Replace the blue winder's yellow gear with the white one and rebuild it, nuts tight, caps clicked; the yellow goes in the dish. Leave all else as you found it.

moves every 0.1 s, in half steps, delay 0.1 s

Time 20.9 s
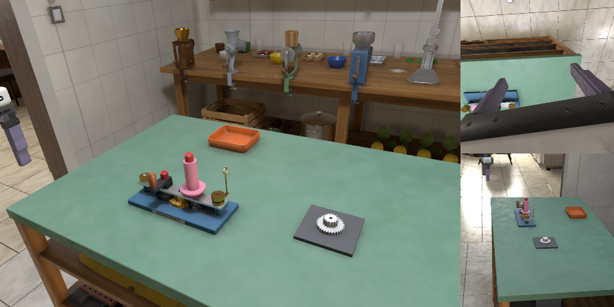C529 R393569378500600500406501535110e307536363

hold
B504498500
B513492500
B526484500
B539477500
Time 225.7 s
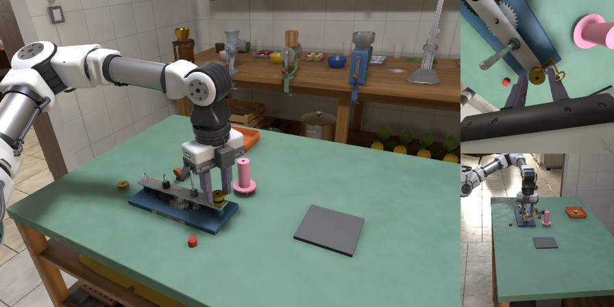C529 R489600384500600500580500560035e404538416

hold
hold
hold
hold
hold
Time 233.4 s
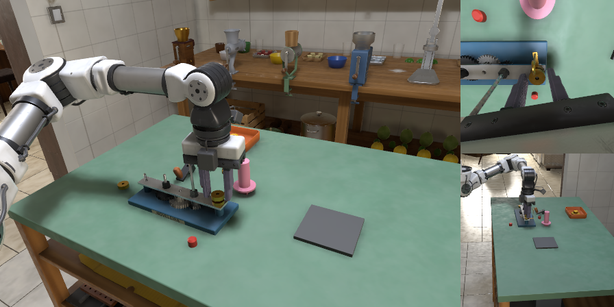C529 R489601384500600500599500490035e404544418

R500500500500382500500e499494498
R500500500500392500500
R500500500500432500500
R500500500500474500500
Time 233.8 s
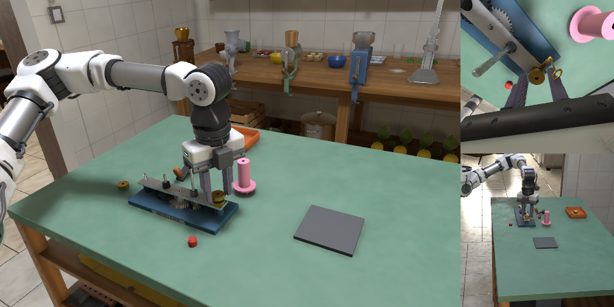C529 R489601384500600500582500558035e404541417

hold
hold
R500500500500500500465
hold
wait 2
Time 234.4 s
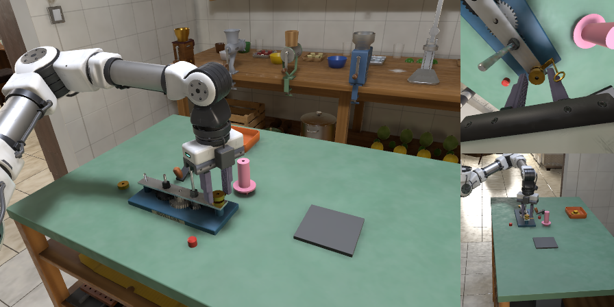C529 R489601384500600500580500560035e404540417

hold
hold
R501498502502508499500
R501500502500548500500e503522508
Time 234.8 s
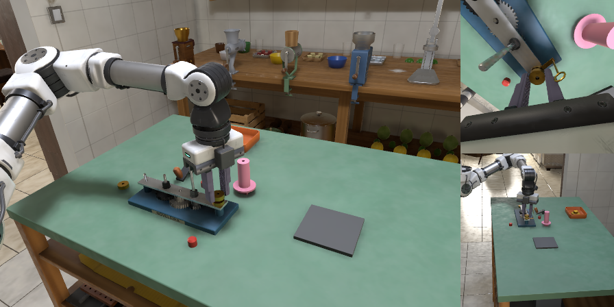C529 R489601384500600500581500559026e404541417

R501500502500590500500
R501500502500612500500
R501500502500618500500e506542513
R501500502500618500500
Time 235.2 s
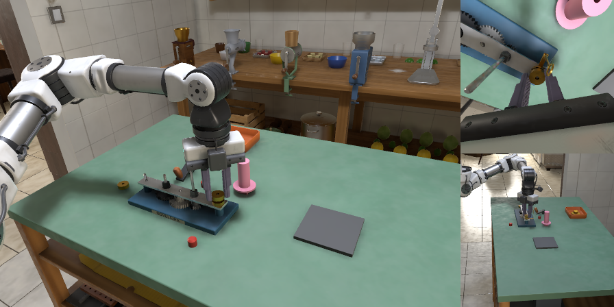C529 R489601384500600500600500500026e405548420

R501500502500618500500
R501500502500616500500
R501500502500618500500
R501500502501618502500e503510503
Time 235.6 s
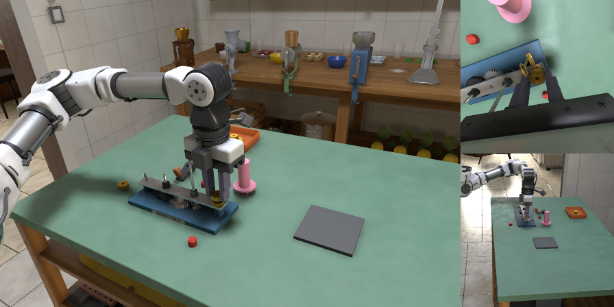C529 R489601384500600500566500424026e406555421

R501500502501610502500
R501500502500570500500e500500500
hold
R501500502500504500500
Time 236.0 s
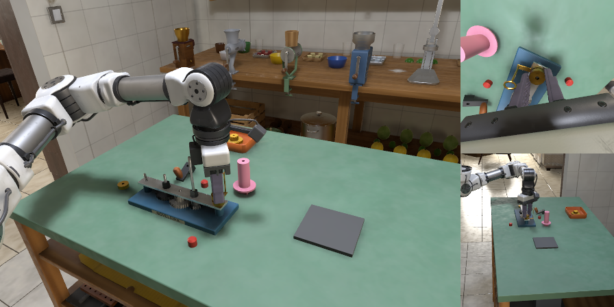C529 R489601384500600500508500400026e407556421

hold
R501500502500500500510
R501500502500500500509
hold
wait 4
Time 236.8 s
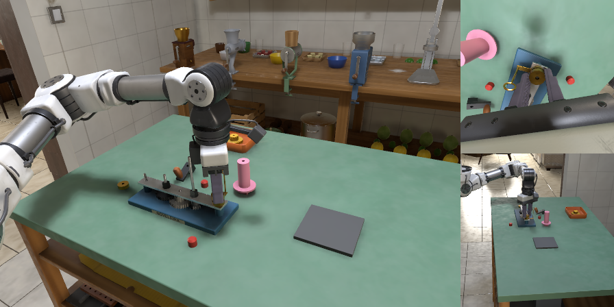C529 R489601384500600500507500400026e407556421

hold
hold
hold
R500500500500492500500
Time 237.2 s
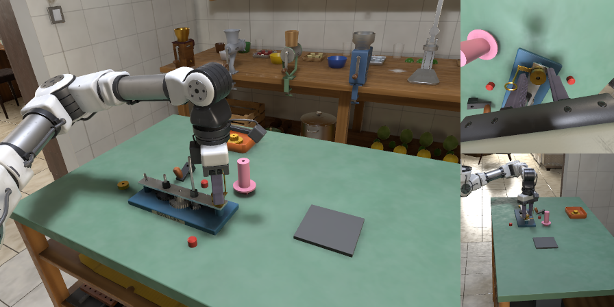C529 R489601384500600500508500400035e407556421

R500500500500452500500
R500500500500410500500
R498498501500388500500
R500498500502384499500
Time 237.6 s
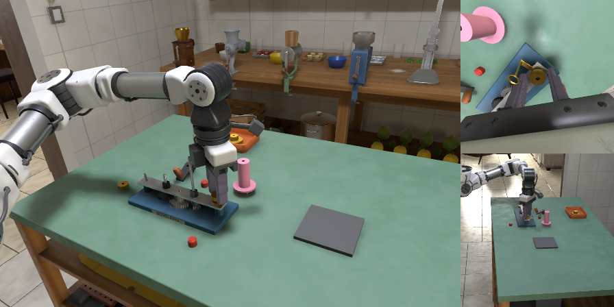C529 R489601385500600500558500419035e406550420

R500500500502382499500e493468492
R500500500499384498500
R500500500499384498500
R500500500500384500500e499488496
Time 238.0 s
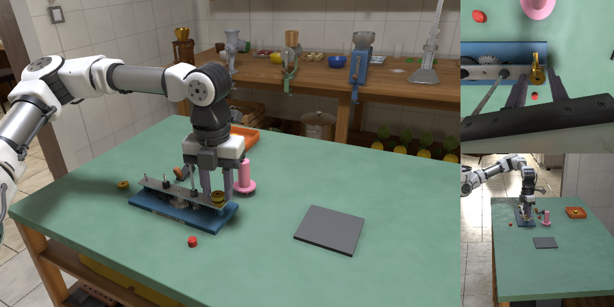C529 R489601385500600500600500490035e404543418

R499500498500384500500e501496497
R500500500500390500500
R500500500500430500500
R500500500500474500500
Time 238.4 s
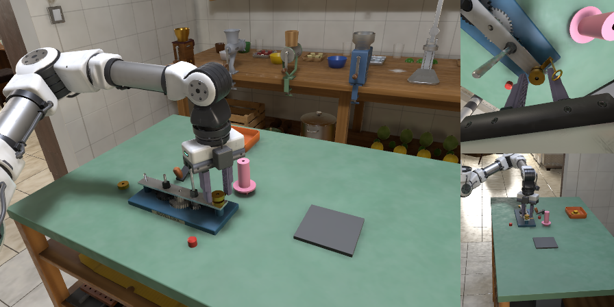C529 R489601384500600500581500558035e404540417

R500500500500496500500
hold
hold
R500500500500500500465
hold
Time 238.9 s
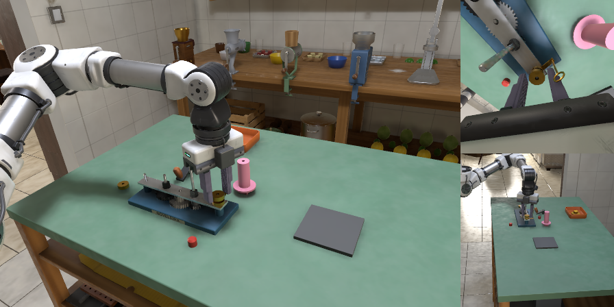C529 R489601385500600500580500560035e404540417

hold
hold
hold
hold
R502500499500508500500
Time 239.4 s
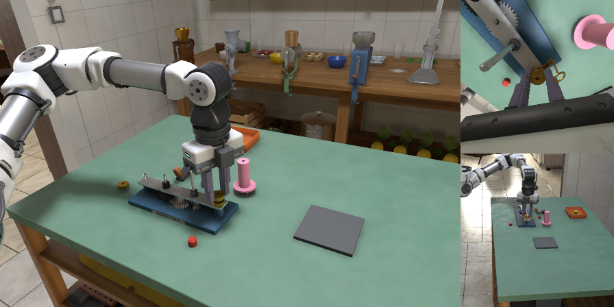C529 R489601384500600500580501560027e404540417

R502500499500548500500
R502500499500590500500
R502500499500612500500e506546517
R500500500500618500500
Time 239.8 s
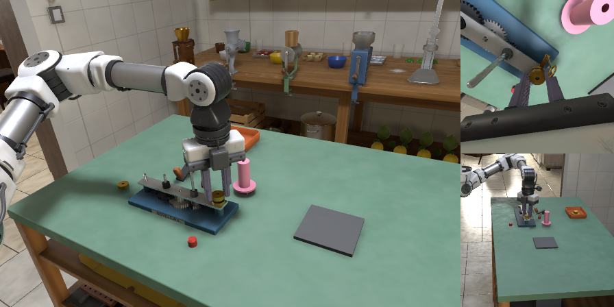C529 R489601384500600500599500511027e405545419

R500500500498618501500
R500500500498618501500
R500500500498618501500
R500500500500618500500e509540508
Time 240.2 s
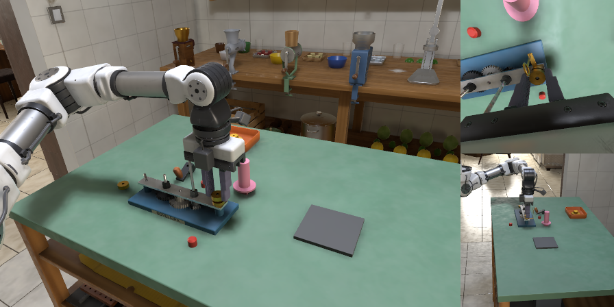C529 R489601384500600500573500431027e406553421

R500500500500616500500e506524504
R498500501501608502500e500498500
R498500501501570502500
hold
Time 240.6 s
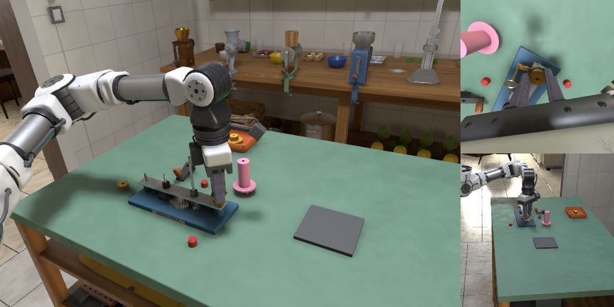C529 R489601384500600500510500400027e407555421

hold
hold
R498500501500500500510
R498500501500500500508
hold
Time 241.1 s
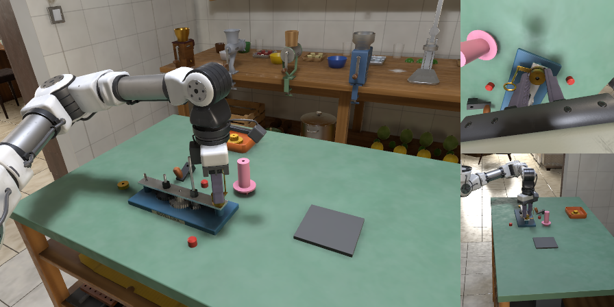C529 R489601384501600500507500400027e407556421

R498500501501498502500
hold
hold
R500500500500474500500
